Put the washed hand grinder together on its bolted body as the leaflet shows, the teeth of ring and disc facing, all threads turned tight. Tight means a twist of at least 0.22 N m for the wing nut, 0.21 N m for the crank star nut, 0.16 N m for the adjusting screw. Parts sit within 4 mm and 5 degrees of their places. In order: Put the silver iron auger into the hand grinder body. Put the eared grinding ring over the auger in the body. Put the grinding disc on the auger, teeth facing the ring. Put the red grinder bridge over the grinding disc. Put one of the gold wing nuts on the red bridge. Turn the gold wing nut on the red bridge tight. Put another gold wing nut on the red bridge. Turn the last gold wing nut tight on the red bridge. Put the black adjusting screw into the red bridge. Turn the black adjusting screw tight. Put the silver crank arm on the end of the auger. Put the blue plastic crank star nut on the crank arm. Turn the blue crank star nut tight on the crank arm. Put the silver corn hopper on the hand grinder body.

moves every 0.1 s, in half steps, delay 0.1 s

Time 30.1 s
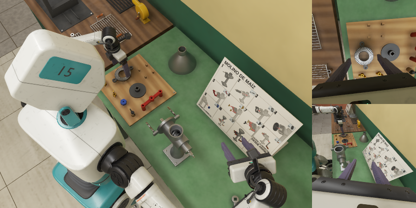C562 R547738335484564575598500521060e511747257 L428808468501600501566500425104e354753458

L498522500
L498544500498498502500
L498546500
L500536500
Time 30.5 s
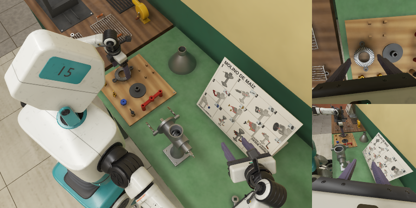C562 R547738335484564575598500521060e511747257 L428814468501600500567500425104e354755458

L498526500
L500516500
L500508500
hold
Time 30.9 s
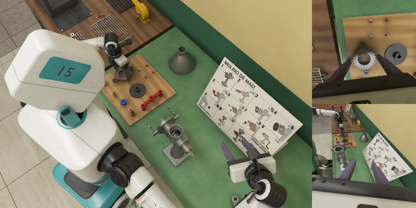C562 R547738335484564575598500521060e511747257 L428819468501600500567500425104e353757457

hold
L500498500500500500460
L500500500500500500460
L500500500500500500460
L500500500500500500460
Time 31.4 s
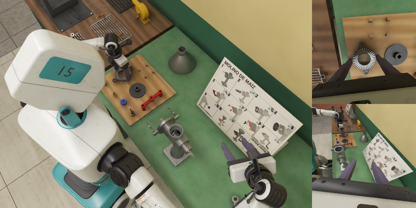C562 R547738335484564575598500521060e511747257 L428819468501600500567500425089e353757457

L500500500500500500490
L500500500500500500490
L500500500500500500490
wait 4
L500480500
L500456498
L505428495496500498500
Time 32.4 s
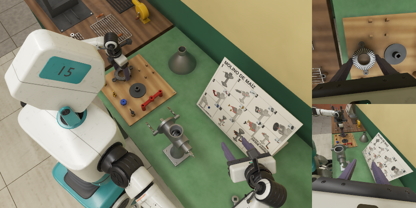C562 R547738335484564575598500521060e511747257 L428817468501600500567500425090e353757457

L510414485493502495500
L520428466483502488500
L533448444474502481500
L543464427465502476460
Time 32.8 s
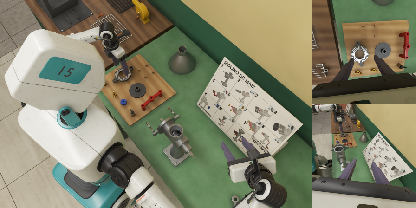C562 R547738335484564575598500521060e511747257 L431801462508599492565489425080e354752459

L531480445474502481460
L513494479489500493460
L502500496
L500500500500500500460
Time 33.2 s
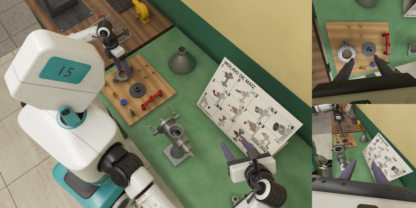C562 R547738335484564575598500521060e511747257 L437797453518596477563471428067e353754458

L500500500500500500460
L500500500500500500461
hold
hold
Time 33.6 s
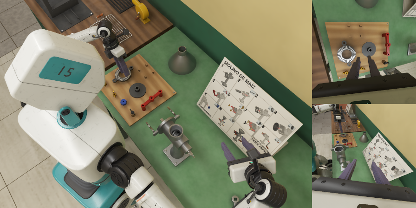C562 R547738335484564575598500521060e511747257 L437797453518596477563471428018e353754458

hold
L487518525511500509540
L472536547522498517540
L467544556526498519540
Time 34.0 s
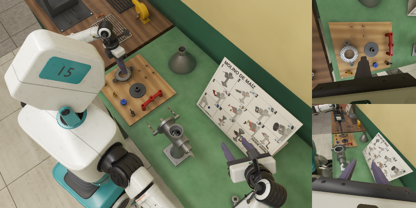C562 R547738335484564575598500521060e511747257 L435800457513598482564478426000e354753458

L467542555524500519540
L475530541518500514540
L485518526513498510540
L492508513507500505533
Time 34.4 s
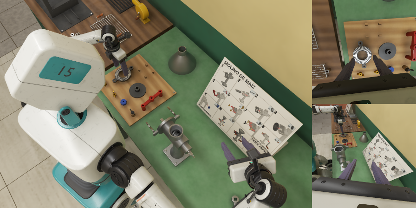C562 R547738335484564575598500521060e511747257 L429807467502600498566497425082e354753458

L498504504504500502500
hold
hold
hold
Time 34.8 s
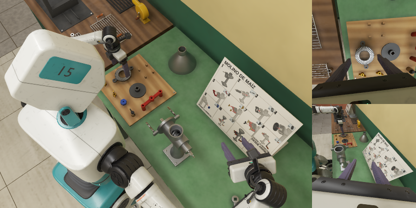C562 R547738335484564575598500521060e511747257 L428808468500600500566500425104e354753459

L502522498
L502544498
L500548500
L500538500
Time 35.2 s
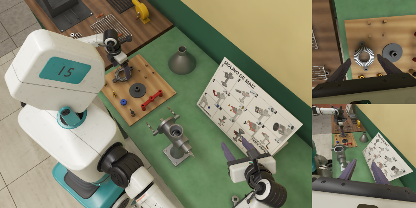C562 R547738335484564575598500521060e511747257 L428814468500600500566500425104e354755458

L500526500
L500516500
L500508500
hold
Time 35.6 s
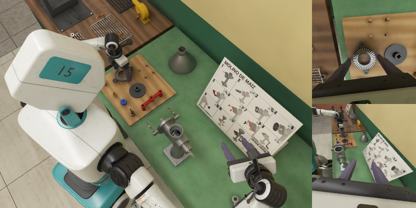C562 R547738335484564575598500521060e511747257 L428819468500600500566500425104e354757457

hold
L500498500500498500460
L500500500498498500460
L500500500498500500460
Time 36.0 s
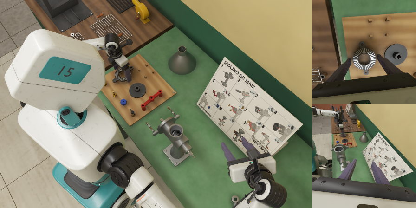C562 R547738335484564575598500521060e511747257 L428819468500600500567500426104e354757457

hold
L500500500502500500460
L500500500502500500490
L500500500500500500490
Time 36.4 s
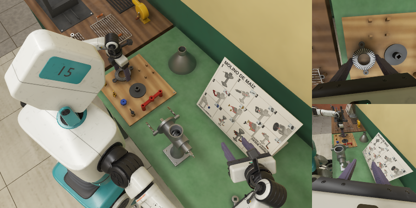C562 R547738335484564575598500521060e511747257 L428819468500600500567500426090e354757457

L500500500500500500490
hold
hold
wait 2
L500480500
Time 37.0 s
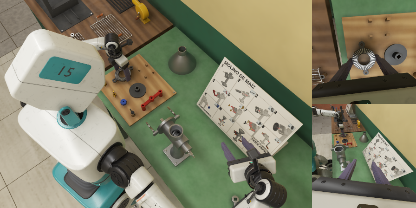C562 R547738335484564575598500521060e511747257 L428819468500600500567500426090e354757457

L500456500500500500500
L505428495498500498500
L510414483493500495500
L522422464483502488500
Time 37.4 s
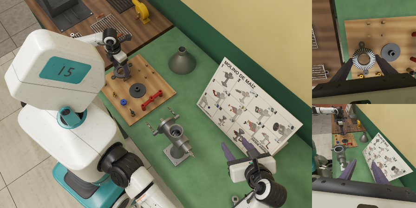C562 R547738335484564575598500521060e511747257 L429808467501600498567498426090e354754458

L533444445474502481500
L543462427465502474500
L551470413459502469500
L553472408458502467500
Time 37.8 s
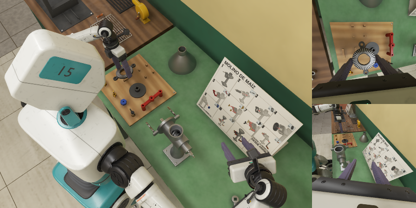C562 R547738335484564575598500521060e511747257 L437797453517596477563471428090e354753458

L553472408458502467500
L553470410458502467500
L553468410458502465500
L553468410458502465500
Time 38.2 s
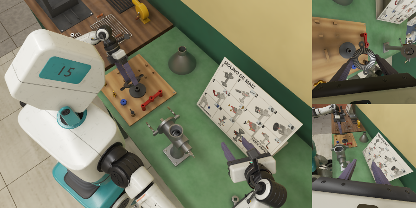C562 R547738335484564575598500521060e511747257 L448791433538577449550436442090e352760455

L551468411458502465500
L549466413458502465500
L548464415458500467500
L548464415458500467500
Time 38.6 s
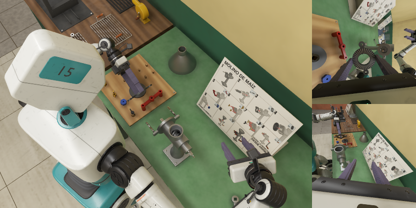C562 R547738335484564575598500521060e511747257 L459784414554545428529411466090e352772449

L546466415460500465500
L546468419464500467500
L545472425469500474500
L540482436480500483500
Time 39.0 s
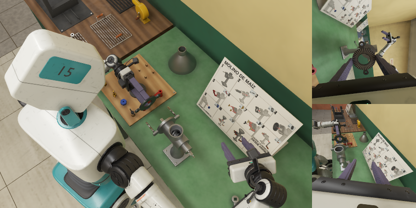C562 R547738335484564575598500521060e511747257 L470777396560508420506400494090e356786437

L534492450491500493500
L524496465
L517498476
L512498485
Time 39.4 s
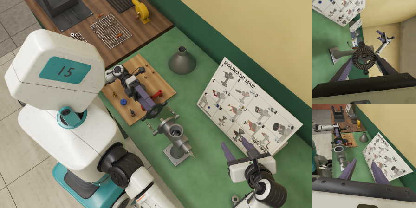C562 R547738335484564575598500521060e511747257 L476775386560500420501400501090e362792431

L507500491e509506491
L502500496
hold
hold
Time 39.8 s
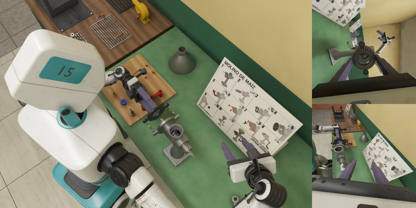C562 R547738335484564575598500521060e511747257 L478775384560500420501400501090e364792429

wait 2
L500498498
L501498494498500498500
L503498492
L505500493498500500500
